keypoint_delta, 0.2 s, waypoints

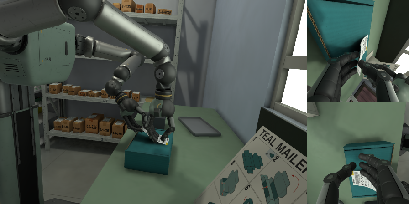R 44 284 657, 0 100 0, -99 0 17, 6, tips 0 -13 145, 23 11 146, 0 11 146, -23 12 147. L -21 295 767, 66 62 -42, 62 -77 -17, 0, tips 0 9 144, 23 -6 146, 0 -6 146, -23 -6 145. Base. Camera 1218, 2 23 97, 100 -7 0

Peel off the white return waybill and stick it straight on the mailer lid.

R514524589505500500497500501t500500500i500500500m500500500r500499498 L502500501498501499498501500t500499499i500500500m500503499r500500500 B500500500
